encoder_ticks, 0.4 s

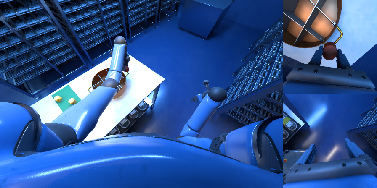R joints 29 1 133 0 -109 137, 426 -404 142, 37 -20 -91, 18 -94 29, 94. L joints -4 50 60 0 -110 -104, 691 172 153, -1 0 -100, 95 -31 -1, 45. Torso joints 697. Base. Camera 98 2 755, 49 3 -87, 5 -100 0
2374,2063,3564,2048,802,3612,94,2002,2616,2729,2047,795,862,45,697,0,0,2048

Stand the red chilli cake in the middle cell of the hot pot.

2374,2064,3562,2047,803,3612,94,2002,2617,2726,2047,797,862,44,697,-16,-18,2163
